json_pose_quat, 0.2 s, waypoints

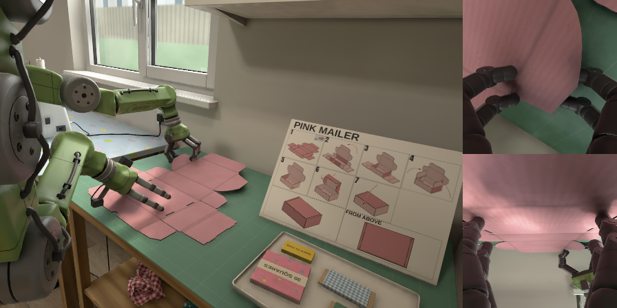R 417 24 28, 75 2 -66, -3 100 0, 126, tips 19 -74 147, 18 75 147, -18 74 147, -18 -74 147. L 684 153 24, 22 -25 -94, -43 84 -33, 49, tips 18 33 134, 18 -32 131, -18 -32 131, -18 29 130. Base. Camera 9 -584 417, 75 57 -33, 63 -77 9
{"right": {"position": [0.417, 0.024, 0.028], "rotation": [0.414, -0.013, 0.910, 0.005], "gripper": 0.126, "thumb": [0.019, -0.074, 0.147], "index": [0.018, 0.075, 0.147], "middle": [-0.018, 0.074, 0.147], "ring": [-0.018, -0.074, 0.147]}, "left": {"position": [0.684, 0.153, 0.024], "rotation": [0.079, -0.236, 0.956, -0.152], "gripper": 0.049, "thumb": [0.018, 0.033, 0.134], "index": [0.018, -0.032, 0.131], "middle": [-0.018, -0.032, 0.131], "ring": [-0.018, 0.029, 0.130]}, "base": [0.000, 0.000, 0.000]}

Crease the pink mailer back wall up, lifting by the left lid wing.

{"right": {"position": [0.416, 0.022, 0.014], "rotation": [0.407, -0.018, 0.913, 0.006], "gripper": 0.119, "thumb": [0.023, -0.063, 0.150], "index": [0.018, 0.076, 0.146]}, "left": {"position": [0.678, 0.147, 0.027], "rotation": [0.071, -0.156, 0.972, -0.163], "gripper": 0.048, "thumb": [0.018, 0.032, 0.132], "ring": [-0.018, 0.031, 0.131]}}
